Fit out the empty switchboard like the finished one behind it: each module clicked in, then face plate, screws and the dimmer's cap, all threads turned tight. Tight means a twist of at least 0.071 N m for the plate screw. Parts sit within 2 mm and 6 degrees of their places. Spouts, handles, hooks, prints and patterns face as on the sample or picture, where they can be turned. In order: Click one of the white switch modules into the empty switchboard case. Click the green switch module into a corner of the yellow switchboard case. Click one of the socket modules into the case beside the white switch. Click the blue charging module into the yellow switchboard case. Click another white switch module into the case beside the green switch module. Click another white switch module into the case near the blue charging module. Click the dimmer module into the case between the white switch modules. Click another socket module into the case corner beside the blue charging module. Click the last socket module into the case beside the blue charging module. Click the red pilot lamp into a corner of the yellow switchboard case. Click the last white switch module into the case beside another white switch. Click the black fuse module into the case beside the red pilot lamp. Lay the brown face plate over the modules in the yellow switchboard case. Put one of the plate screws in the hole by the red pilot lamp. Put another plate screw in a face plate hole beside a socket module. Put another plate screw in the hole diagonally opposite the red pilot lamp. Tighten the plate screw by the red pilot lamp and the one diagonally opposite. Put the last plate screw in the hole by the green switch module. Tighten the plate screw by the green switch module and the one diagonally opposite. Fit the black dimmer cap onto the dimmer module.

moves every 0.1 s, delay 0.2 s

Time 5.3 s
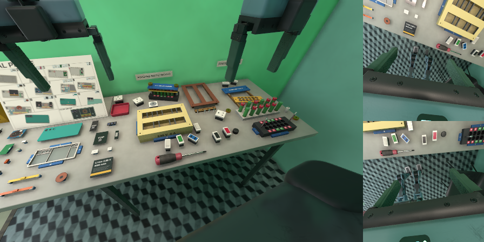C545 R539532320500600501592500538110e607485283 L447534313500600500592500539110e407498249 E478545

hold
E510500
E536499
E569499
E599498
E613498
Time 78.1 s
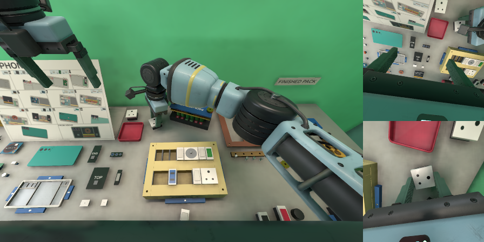C550 R474606339485599492454500589043e544553297 L434547318500600500600500501110e379509266 E500550

R500486500500500500490
R501476497500502500500
R502471490500505500500e512484504
R505472479500507500500
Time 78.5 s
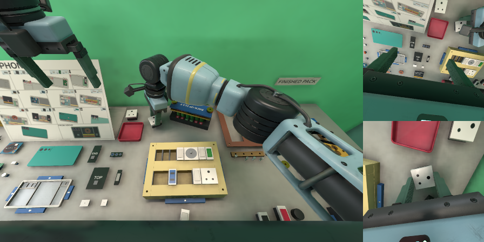C550 R474600338485599492455500589043e545550298 L434547318500600500600500501110e379509266 E500550

R508480464500509500500
R510488453499511500500
R511492446499512500500
R512494442499512500500e528501501
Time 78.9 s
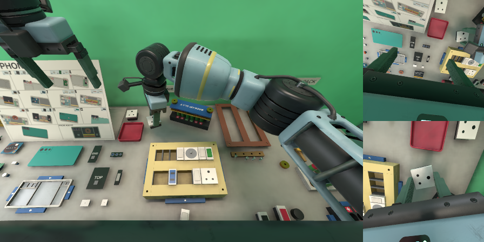C550 R477591325484599495468499595043e557548300 L434548318500600500600500501110e379510266 E500550

R513495441499512500500
R513495442499512500500
R511496446499512500500
R510497452499510500500
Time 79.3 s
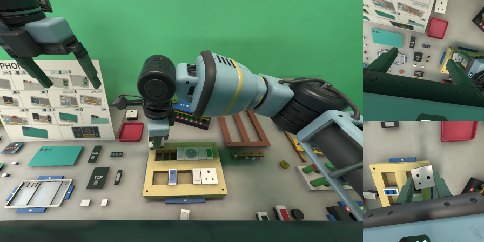C550 R482588300483598498485499599043e567548300 L434547318500600500600500501110e379510266 E500550

R508500461499508500500
R506504471499506500500e500500500
R503507484
R501507494500501500500
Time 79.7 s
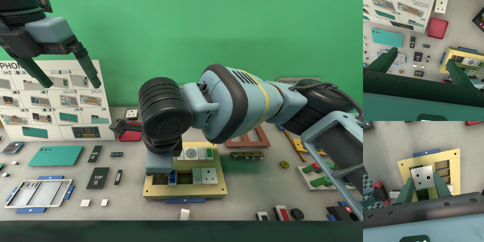C550 R486588283482598500498499600043e568549300 L434547318500600500600500501110e379510266 E500550

R500504498500501500500
hold
hold
R499507500
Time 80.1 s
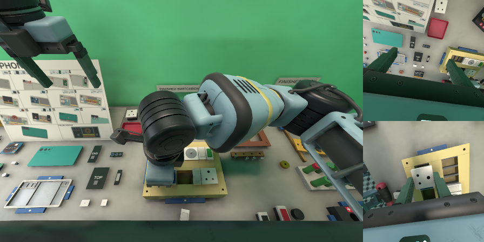C550 R486590281482598500500500600043e568549300 L434547318500600500600500501110e379509266 E500550

R499513499
R499514499
R500510500
R500506500
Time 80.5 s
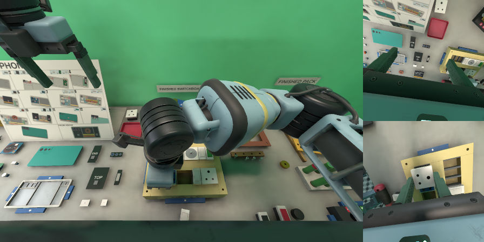C550 R486594281482598500500500600043e568552300 L434547318500600500600500501110e379509266 E500550

hold
hold
hold
R500505500
R500512500
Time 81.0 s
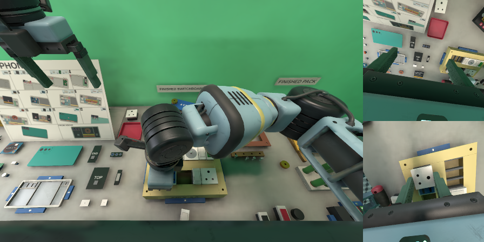C550 R486596281483598500500500600043e568553300 L434547318500600500600500501110e379509266 E500550

R500516500
R500515500
R500517500
R500519500
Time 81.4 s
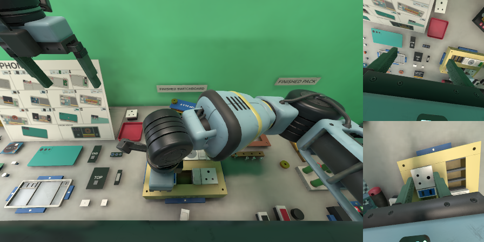C550 R486599281482598501500499600043e569555300 L434547318500600500600500501110e379510267 E500550

hold
hold
R500509500
R500501500
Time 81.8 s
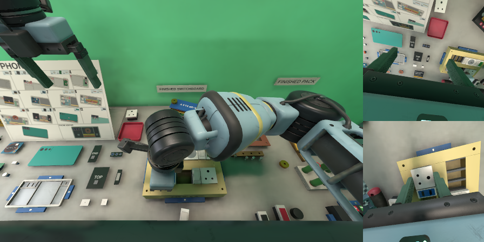C550 R485599281481598501500499600043e569555300 L434547318500600500600500501110e379510267 E500550

R500499500
hold
hold
hold
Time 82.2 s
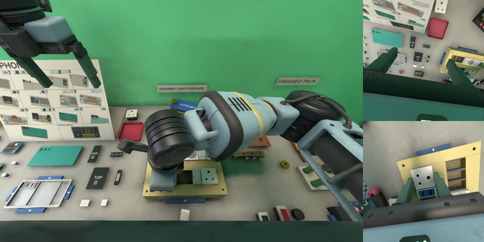C550 R486599281481598501500499600043e569555299 L434547318500600500600500501110e379509266 E500550

R500499500499500499512 L500500500500500500460
L500500500500500500460
R500499500 L500500500500500500460
L500501500500500500470
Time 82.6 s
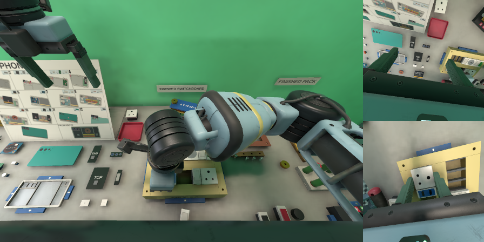C550 R486599281482598500500500600055e569555299 L434547318500600500600500501093e379509266 E500550

hold
hold
R500499500 L500501502500499500500
R502492501 L503504509501493500500
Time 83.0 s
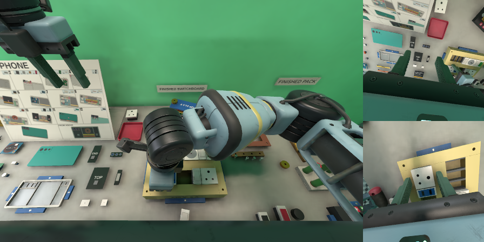C550 R486599281482598500500500600055e569555299 L434547318500600500600500501056e379510266 E500550

R506484505500500499500 L508509518502485500500
R518482515500500498500 L513515530503475501500
R530484526500500496500 L516518539503467501500e525497522
R539488534500500495500 L518521542503464501500e530496524
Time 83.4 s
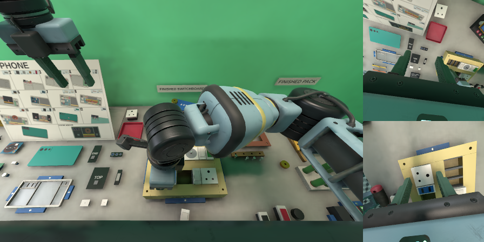C550 R488594282483599500500500600055e572551300 L436550323500600502599500517056e384510271 E500550

R544490538500500495500 L517522540504465502500
R546491539500500495500 L512526532504467502500
R546491539500500495500e535488490 L508532522503469502500
R544492537501500494500 L505540515503468503500
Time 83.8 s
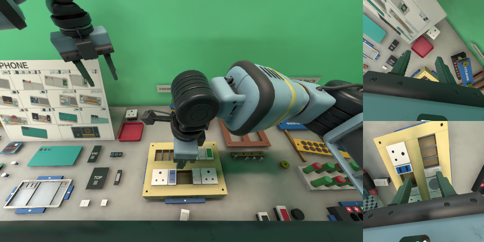C550 R505588297490599500500500600055e588547297 L443559341495600505577501564056e396510281 E500550

R541492534501500495500 L503547510503465504500
R534494529500500496500 L502550508502464503500e514514513
R526495523500500497500 L502548507502464503500
R517497515500500497500 L502542505501468503500
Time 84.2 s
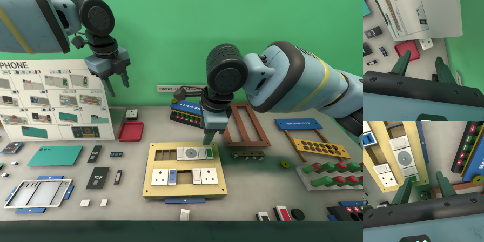C550 R524585312497600500500500600055e599543293 L445577347488599504537501593056e402515287 E500550

R510498509 L502535504500474503500
R505499504 L501524503500484502500
L501514502501492501500
hold
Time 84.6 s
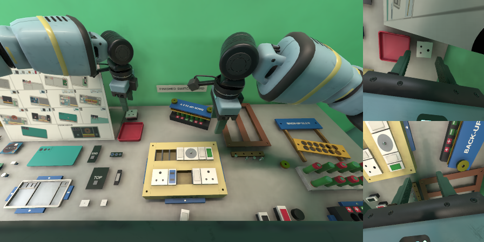C550 R531583318500600500499500600055e601542292 L446594349483599498494501600056e408522292 E500550

L500501500
hold
hold
L499500500499499509500
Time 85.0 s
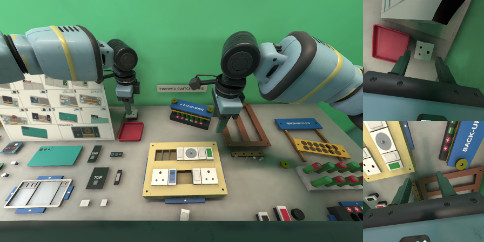C550 R531583318500600500499500600055e601542292 L446597349483598498490500599056e408523292 E500550

L498499500498499517500
L502499501498499514500
L503499501
L501500500500500501500
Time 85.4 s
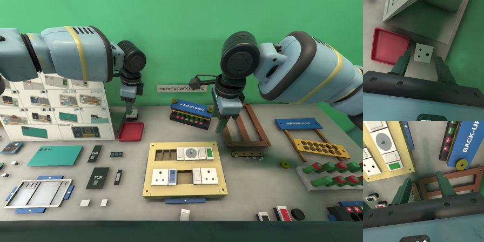C550 R531583318500600500499500600055e601542292 L446597349467594496488500599056e416523295 E500550

hold
hold
hold
L498507500500500500495e502500501
